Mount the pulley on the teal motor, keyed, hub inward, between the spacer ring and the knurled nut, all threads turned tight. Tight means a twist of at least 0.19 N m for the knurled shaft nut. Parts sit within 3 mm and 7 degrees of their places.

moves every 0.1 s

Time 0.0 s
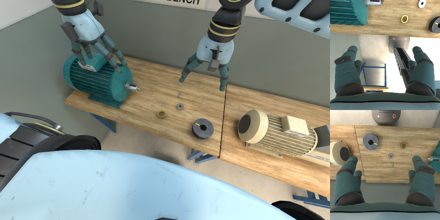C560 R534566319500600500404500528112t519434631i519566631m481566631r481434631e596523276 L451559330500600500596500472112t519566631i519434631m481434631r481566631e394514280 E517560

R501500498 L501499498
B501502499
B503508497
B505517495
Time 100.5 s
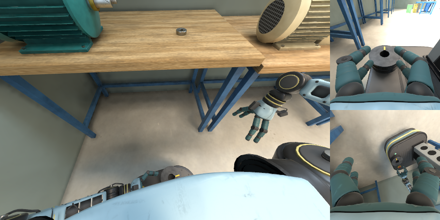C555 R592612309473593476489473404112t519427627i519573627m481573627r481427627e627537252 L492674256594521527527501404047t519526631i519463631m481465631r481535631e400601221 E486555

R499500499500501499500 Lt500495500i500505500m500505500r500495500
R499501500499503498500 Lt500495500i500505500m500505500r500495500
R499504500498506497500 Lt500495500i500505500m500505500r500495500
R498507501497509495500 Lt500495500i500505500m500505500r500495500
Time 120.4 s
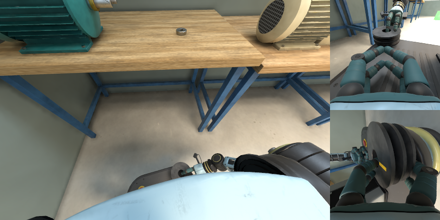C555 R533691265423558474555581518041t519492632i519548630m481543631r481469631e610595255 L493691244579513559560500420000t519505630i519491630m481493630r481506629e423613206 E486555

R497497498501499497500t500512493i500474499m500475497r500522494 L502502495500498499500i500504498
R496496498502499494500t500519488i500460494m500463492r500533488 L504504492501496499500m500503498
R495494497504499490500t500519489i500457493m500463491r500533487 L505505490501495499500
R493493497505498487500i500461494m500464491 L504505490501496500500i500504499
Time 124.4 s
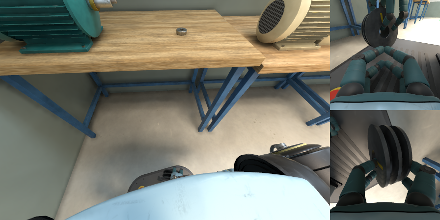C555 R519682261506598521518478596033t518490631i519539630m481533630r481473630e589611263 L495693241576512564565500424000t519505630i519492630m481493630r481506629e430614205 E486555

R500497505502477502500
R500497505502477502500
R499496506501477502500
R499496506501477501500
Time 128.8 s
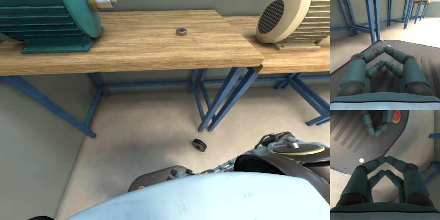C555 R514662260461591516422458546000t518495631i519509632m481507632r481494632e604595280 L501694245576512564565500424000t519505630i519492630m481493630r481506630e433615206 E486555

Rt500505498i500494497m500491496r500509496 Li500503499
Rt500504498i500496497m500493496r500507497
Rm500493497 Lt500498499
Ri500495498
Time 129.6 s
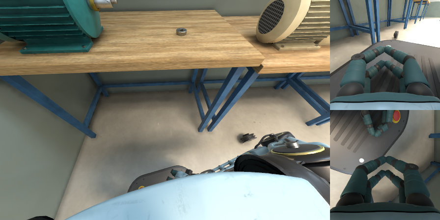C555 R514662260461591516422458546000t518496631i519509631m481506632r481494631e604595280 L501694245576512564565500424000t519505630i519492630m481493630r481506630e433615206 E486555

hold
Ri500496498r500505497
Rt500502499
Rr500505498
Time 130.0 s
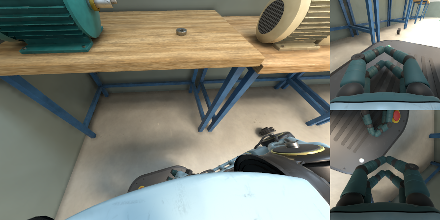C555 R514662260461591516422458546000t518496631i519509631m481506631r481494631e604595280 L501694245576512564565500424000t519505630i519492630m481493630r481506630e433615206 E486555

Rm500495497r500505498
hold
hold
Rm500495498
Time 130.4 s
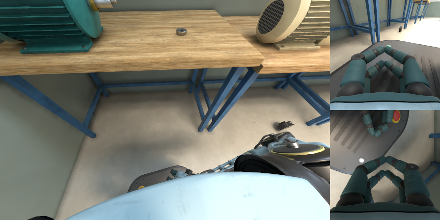C555 R514662260461591516422458546000t518496631i519509631m481506631r481494631e604595280 L501694245576512564565500424000t519505630i519492630m481493630r481506630e433615206 E486555

hold
hold
Rm500495498r500504498
hold
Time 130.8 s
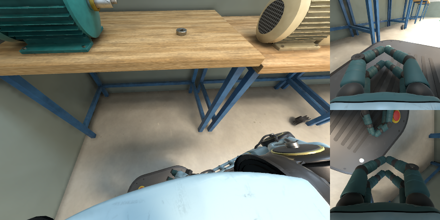C555 R514662260461591516422458546000t518496631i519509631m481507631r481494631e604595280 L501694245576512564565500424000t519505630i519492630m481493630r481506630e433615206 E486555

Rt500502499
hold
hold
hold
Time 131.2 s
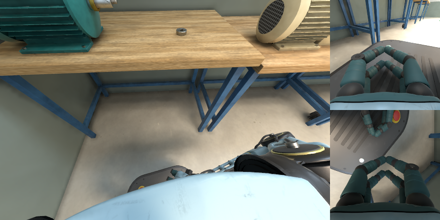C555 R514662260461591516422458546000t518496631i519509631m481507631r481494631e604595280 L501694245576512564565500424000t519505630i519492630m481493630r481506630e433615206 E486555

Rm500496498 Li500504499
hold
hold
hold
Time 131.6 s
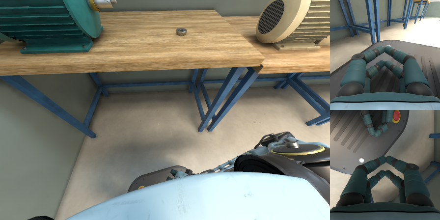C555 R514662260461591516422458546000t518496631i519509631m481507631r481494631e604595280 L501694245576512564565500424000t519505630i519492630m481493630r481506630e433615206 E486555

Ri500497498
hold
hold
Rt500501499r500503498
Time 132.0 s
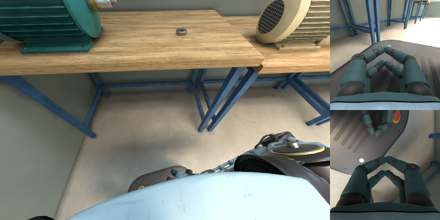C555 R514662260461591516422458546000t518496630i519509630m481507631r481494631e604595280 L501694245576512564565500424000t519505630i519492630m481493630r481506630e433615206 E486555

hold
hold
hold
hold
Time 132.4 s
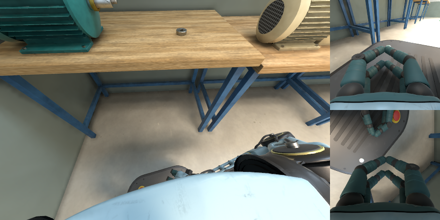C555 R514662260461591516422458546000t518495630i519509630m481506631r481493630e604595280 L501694245576512564565500424000t519505630i519492630m481493630r481506630e433615206 E486555

hold
hold
hold
Rt500502499
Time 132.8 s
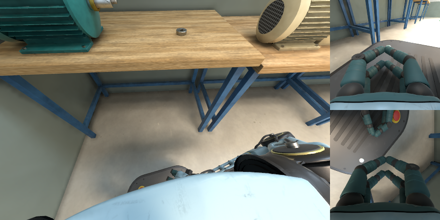C555 R514662260461591516422458546000t518495630i519509630m481506631r481493630e604595280 L501694245576512564565500424000t519505630i519492630m481493630r481506630e433615206 E486555

Ri500496499
hold
hold
hold
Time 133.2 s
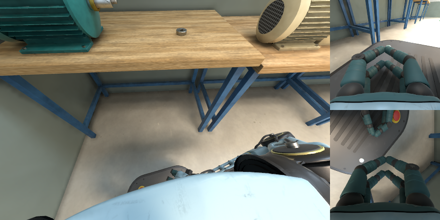C555 R514662260461591516422458546000t518496630i519509630m481506631r481493630e604595280 L501694245576512564565500424000t519505630i519492630m481493630r481506630e433615206 E486555

Rm500497498 Li500503498 E499500
E487494
E461481
Li500503499 E427465
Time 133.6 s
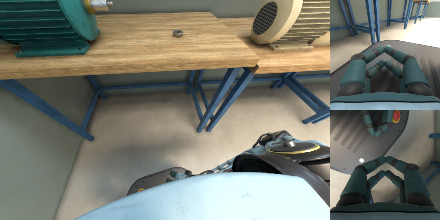C553 R513662260460591514420458542000t518496630i519509630m481507630r481494630e602595284 L500694245573512568568500427000t519505630i519492630m481493630r481506630e435616203 E483554

E399452
E387447
E396451
E425464
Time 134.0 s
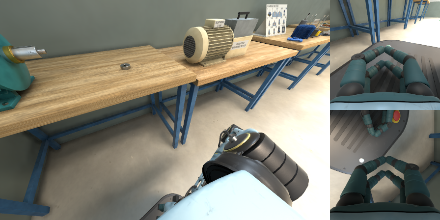C542 R500666259458591496409458505000t518496630i519509630m481507630r481494630e571599318 L496698239538512592592500462000t519505630i519492630m481493630r481506630e453620174 E458542

hold
hold
hold
hold
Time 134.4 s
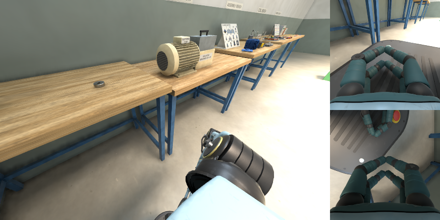C538 R496668257459591490410458492000t518496630i519509630m481507630r481494630e558601326 L494699237524512596597500476000t519505630i519492630m481493630r481506630e462621167 E450538

hold
hold
Ri500497499
hold
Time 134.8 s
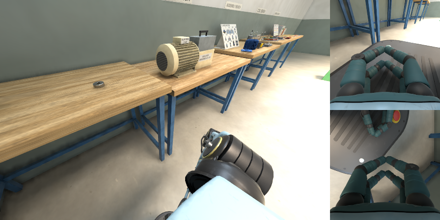C538 R496668257459591490410458492000t518496630i519509630m481507630r481494630e558601326 L494699237524512596597500476000t519505630i519492630m481493630r481506630e462621167 E450538

hold
hold
hold
hold
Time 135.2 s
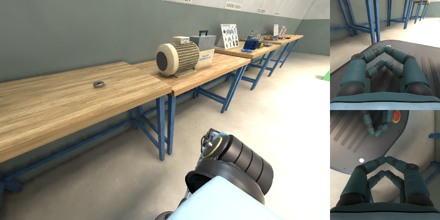C538 R496668257459591490410458492000t518496630i519509630m481507630r481494630e558601326 L494699237524512596597500476000t519505630i519492630m481493630r481506630e462621167 E450538

hold
hold
hold
hold
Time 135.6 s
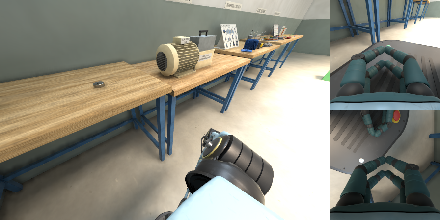C538 R496668257459591490410458492000t518496630i519509630m481507630r481494630e558601326 L494699237524512596597500476000t519505630i519492630m481493630r481506630e462621167 E450538

hold
hold
hold
hold
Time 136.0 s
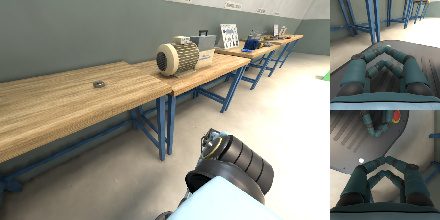C538 R496668257459591490410458492000t518496630i519509630m481507630r481494630e558601326 L494699237524512596597500476000t519505630i519492630m481493630r481506630e462621167 E450538

hold
hold
hold
hold
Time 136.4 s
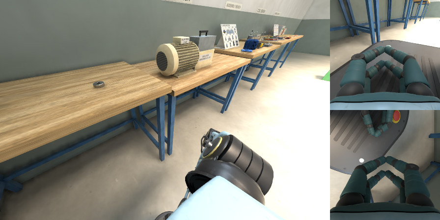C538 R496668257459591490410458492000t518496630i519509630m481507630r481494630e558601326 L494699237524512596597500476000t519505630i519492630m481493630r481506630e462621167 E450538

hold
hold
hold
hold
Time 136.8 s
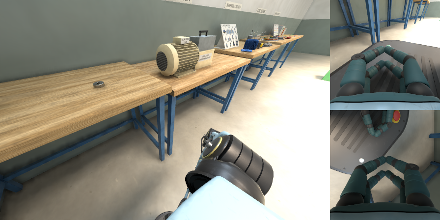C538 R496668257459591490410458492000t518496630i519509630m481507630r481494630e558601326 L494699237524512596597500476000t519505630i519492630m481493630r481506630e462621167 E450538

hold
Ri500496499
hold
Lt500497499
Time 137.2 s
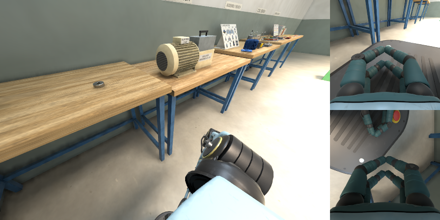C538 R496668257459591490410458492000t518495630i519509631m481507630r481494630e558601326 L494699237524512596597500476000t519505630i519492630m481493630r481506630e462621167 E450538

hold
hold
hold
Lt500498499
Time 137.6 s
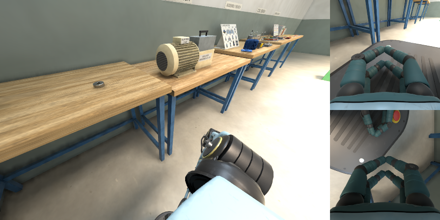C538 R496668257459591490410458492000t518495630i519508631m481507630r481494630e558601326 L494699237524512596597500476000t519505630i519492630m481493630r481506630e462621167 E450538

hold
hold
hold
hold
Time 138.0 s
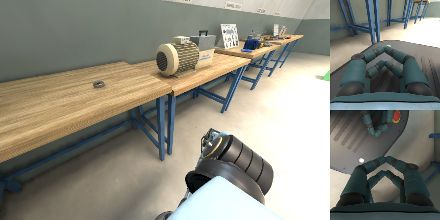C538 R496668257459591490410458492000t518495630i519508631m481507630r481494630e558601326 L494699237524512596597500476000t519505630i519492630m481493630r481506630e462621167 E450538

hold
hold
hold
hold
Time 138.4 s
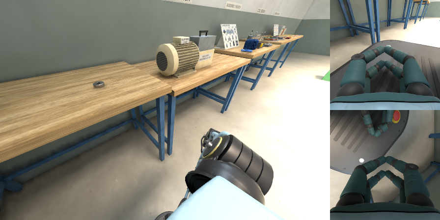C538 R496668257459591490410458492000t518495630i519508631m481507630r481494630e558601326 L494699237524512596597500476000t519505630i519492630m481493630r481506630e462621167 E450538

hold
hold
hold
hold
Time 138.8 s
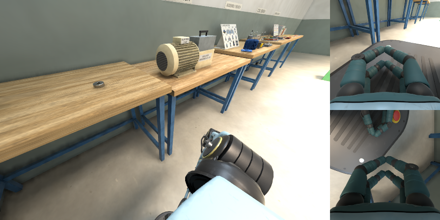C538 R496668257459591490410458492000t518495630i519508631m481507630r481494630e558601326 L494699237524512596597500476000t519505630i519492630m481493630r481506630e462621167 E450538

hold
hold
hold
hold
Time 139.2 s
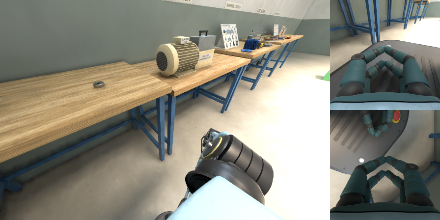C538 R496668257459591490410458492000t518495630i519508631m481507630r481494630e558601326 L494699237524512596597500476000t519505630i519492630m481493630r481506630e462621167 E450538

Ri500497499
hold
hold
hold
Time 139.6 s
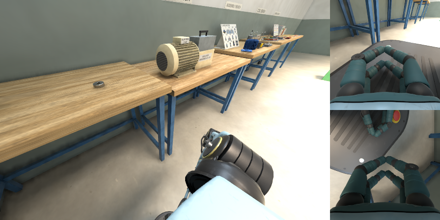C538 R496668257459591490410458492000t518495630i519509631m481507630r481494630e558601326 L494699237524512596597500476000t519505630i519492630m481493630r481506630e462621167 E450538

hold
hold
hold
hold
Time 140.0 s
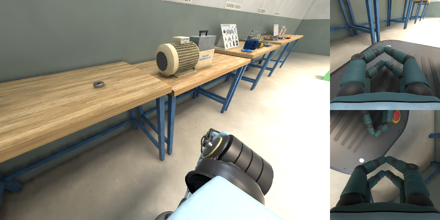C538 R496668257459591490410458492000t518495630i519509631m481507630r481494630e558601326 L494699237524512596597500476000t519505630i519492630m481493630r481506630e462621167 E450538

hold
hold
hold
hold
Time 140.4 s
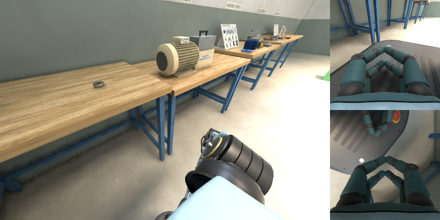C538 R496668257459591490410458492000t518495630i519509631m481507630r481494630e558601326 L494699237524512596597500476000t519505630i519492630m481493630r481506630e462621167 E450538

hold
hold
hold
hold
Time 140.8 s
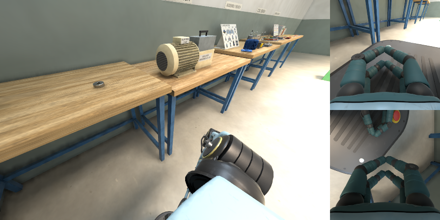C538 R496668257459591490410458492000t518495630i519509631m481507630r481494630e558601326 L494699237524512596597500476000t519505630i519492630m481493630r481506630e462621167 E450538

hold
hold
hold
hold
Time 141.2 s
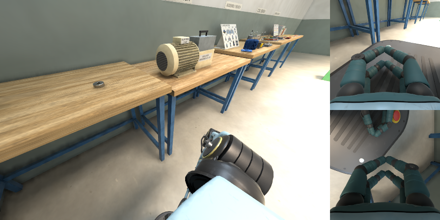C538 R496668257459591490410458492000t518495630i519509631m481507630r481494630e558601326 L494699237524512596597500476000t519505630i519492630m481493630r481506630e462621167 E450538

hold
hold
hold
hold
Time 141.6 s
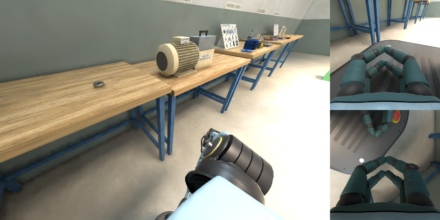C538 R496668257459591490410458492000t518495630i519509631m481507630r481494630e558601326 L494699237524512596597500476000t519505630i519492630m481493630r481506630e462621167 E450538

hold
hold
hold
hold
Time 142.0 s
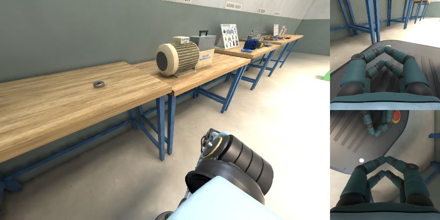C538 R496668257459591490410458492000t518495630i519509631m481507630r481494630e558601326 L494699237524512596597500476000t519505630i519492630m481493630r481506630e462621167 E450538

hold
hold
hold
hold
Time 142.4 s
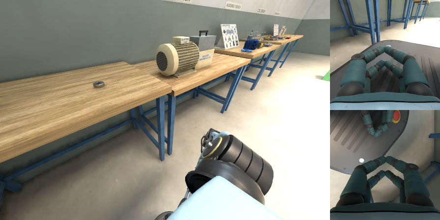C538 R496668257459591490410458492000t518495630i519509631m481507630r481494630e558601326 L494699237524512596597500476000t519505630i519492630m481493630r481506630e462621167 E450538

hold
hold
hold
hold
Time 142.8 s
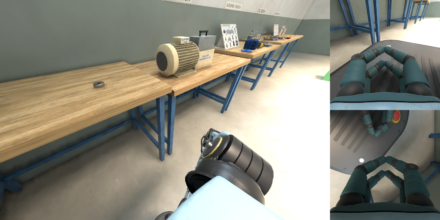C538 R496668257459591490410458492000t518495630i519509631m481507630r481494630e558601326 L494699237524512596597500476000t519505630i519492630m481493630r481506630e462621167 E450538

hold
hold
hold
hold
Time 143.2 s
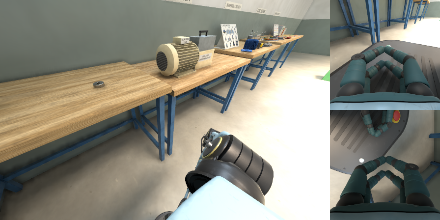C538 R496668257459591490410458492000t518495630i519509631m481507630r481494630e558601326 L494699237524512596597500476000t519505630i519492630m481493630r481506630e462621167 E450538

hold
hold
hold
hold
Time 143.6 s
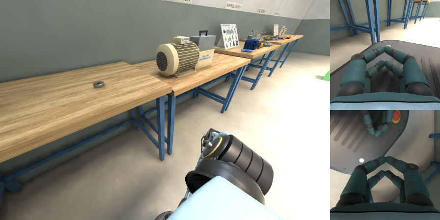C538 R496668257459591490410458492000t518495630i519509631m481507630r481494630e558601326 L494699237524512596597500476000t519505630i519492630m481493630r481506630e462621167 E450538

hold
hold
hold
hold
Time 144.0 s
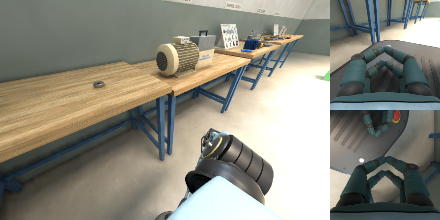C538 R496668257459591490410458492000t518495630i519509631m481507630r481494630e558601326 L494699237524512596597500476000t519505630i519492630m481493630r481506630e462621167 E450538

hold
hold
hold
Rr500503499
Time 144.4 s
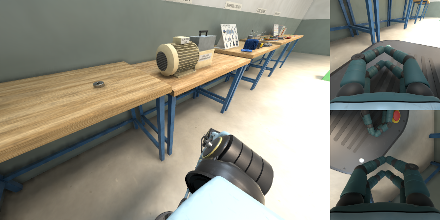C538 R496668257459591490410458492000t518495630i519509631m481507630r481494630e558601326 L494699237524512596597500476000t519505630i519492630m481493630r481506630e462621167 E450538

hold
hold
hold
hold
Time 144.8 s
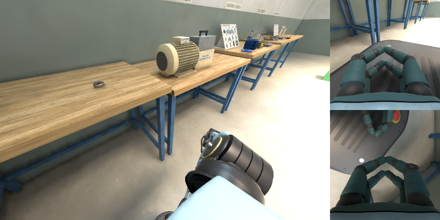C538 R496668257459591490410458492000t518495630i519509631m481507630r481494630e558601326 L494699237524512596597500476000t519505630i519492630m481493630r481506630e462621167 E450538

hold
Lt500499499
hold
hold
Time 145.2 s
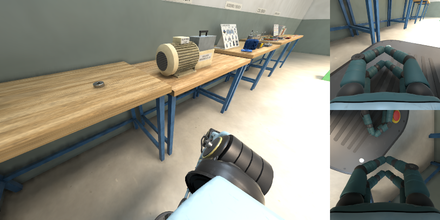C538 R496668257459591490410458492000t518495630i519509631m481507630r481494630e558601326 L494699237524512596597500476000t519505630i519492630m481493630r481506630e462621167 E450538

hold
hold
hold
hold
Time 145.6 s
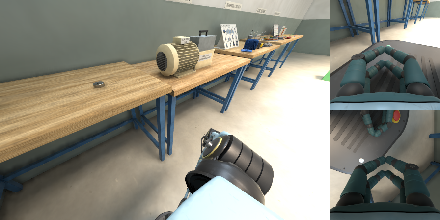C538 R496668257459591490410458492000t518495630i519509631m481507630r481494630e558601326 L494699237524512596597500476000t519506630i519492630m481493630r481506630e462621167 E450538

Lt500498500
hold
Lt500497499
hold
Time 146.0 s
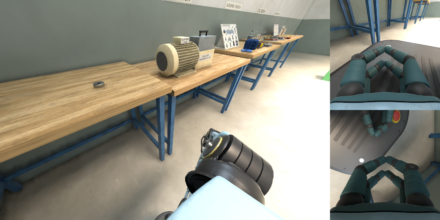C538 R496668257459591490410458492000t518495630i519509631m481507630r481494630e558601326 L494699237524512596597500476000t519506631i519492630m481493630r481506630e462621167 E450538

hold
Lt500498499
hold
hold
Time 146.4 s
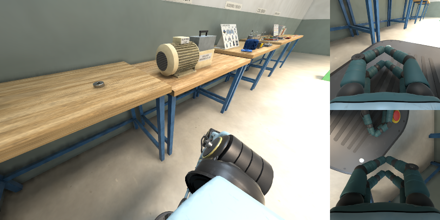C538 R496668257459591490410458492000t518495630i519509631m481507630r481494630e558601326 L494699237524512596597500476000t519505630i519492630m481493630r481506630e462621167 E450538

hold
hold
hold
hold
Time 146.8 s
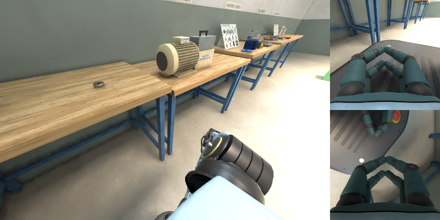C538 R496668257459591490410458492000t518495630i519509631m481507630r481494630e558601326 L494699237524512596597500476000t519505630i519492630m481493630r481506630e462621167 E450538

hold
hold
hold
hold
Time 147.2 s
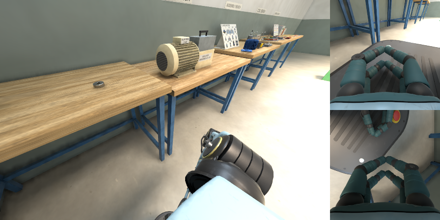C538 R496668257459591490410458492000t518495630i519509631m481507630r481494630e558601326 L494699237524512596597500476000t519505630i519492630m481493630r481506630e462621167 E450538

hold
hold
R506500510501500498500t500499500i500499499m500499499r500501499
R512500522501500496500t500486502i500511501m500512502r500487502
